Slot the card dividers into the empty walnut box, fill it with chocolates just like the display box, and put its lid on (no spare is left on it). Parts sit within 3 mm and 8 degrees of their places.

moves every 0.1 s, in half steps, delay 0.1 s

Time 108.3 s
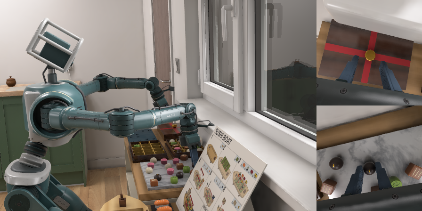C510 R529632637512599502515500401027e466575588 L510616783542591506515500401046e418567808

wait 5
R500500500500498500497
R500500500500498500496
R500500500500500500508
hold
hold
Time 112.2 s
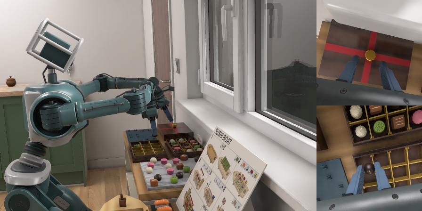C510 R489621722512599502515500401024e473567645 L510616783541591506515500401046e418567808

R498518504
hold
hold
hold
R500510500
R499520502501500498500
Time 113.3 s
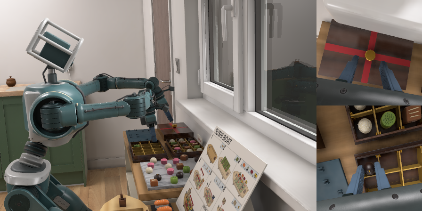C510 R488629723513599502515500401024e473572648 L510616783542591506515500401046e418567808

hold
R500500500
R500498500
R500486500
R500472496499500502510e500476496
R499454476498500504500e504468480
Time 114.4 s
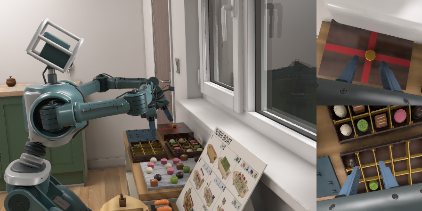C510 R488618707508600502515501401042e475567632 L510616783542591506515500401046e418567808

R502504382497500507500e491502392
R501504383499500508500e482500393
R502504382
R501506383498500506500
R501510394497500507500
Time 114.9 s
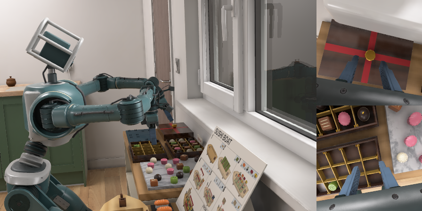C510 R488619672502600502515501401042e469569595 L510616783542591506515500401046e418567808

R500518411
R501524444498500504500
R501526477
R500518494
hold
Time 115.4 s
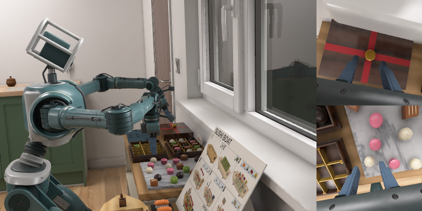C510 R488625656499600501515501401042e464573585 L510616783542591506515500401046e418567808

hold
R499514502500502500497
R499528502500502500496
R498532499
R498524499498500499497
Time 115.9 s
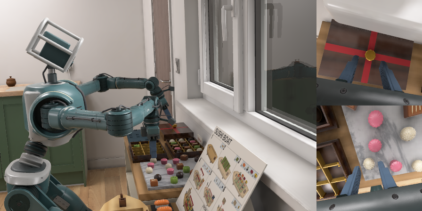C510 R487628656499600501514501401038e464574585 L510616783542591506515500401046e418567808

R500514500
R501508503500500500497
hold
R500500500500498500497
hold
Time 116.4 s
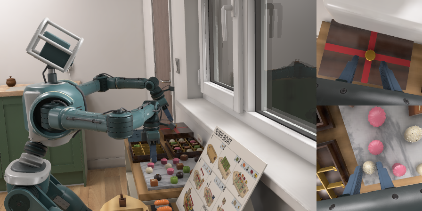C510 R487632656499600500514500401032e464576585 L510616783542591506515500401046e418567808

R500500500500500500497
R500500500
hold
hold
R500498500e501490498
R500486500
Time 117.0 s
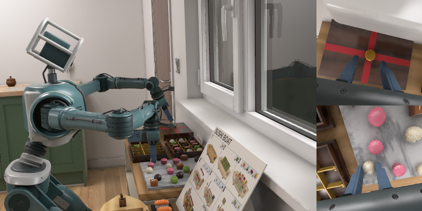C510 R487632656499600500515500401026e464576585 L510616783542591506515500401046e418567808

R499470502
R497448518
R495434539
R487452573
R481480603
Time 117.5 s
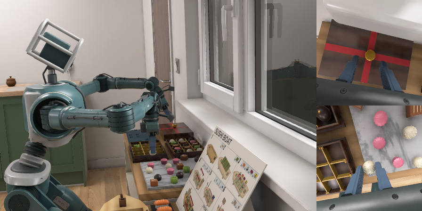C510 R487621660499600500515500401026e466570588 L510616783542591506515500401046e418567808

R479498617
R479500617e530492606
R479500617e521490611
R482500616e512494607
R480500615e503496607
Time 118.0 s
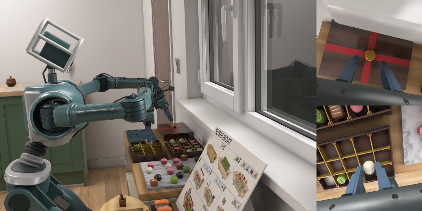C510 R482619690499600499515499401026e475568616 L510616783542591506515500401046e418567808

R480500615e494496612
R481506607e487502603
R485516589e484508584
R491524553
R498528521
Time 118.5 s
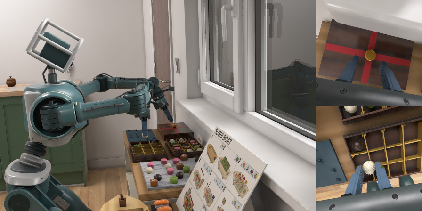C510 R477621720499600499515499401026e473568647 L510616783542591506515500401046e418567808

R500520504
hold
hold
hold
hold
R500510500502500501500
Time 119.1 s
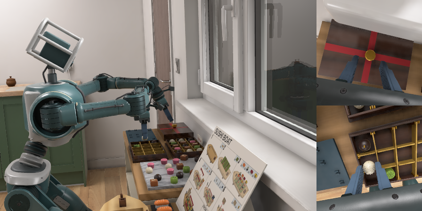C510 R477624721499600500515500401026e473570647 L510616783542591506515500401046e418567808

R500522500
R500524500
R497518501
R497512501
R500508500500500500506
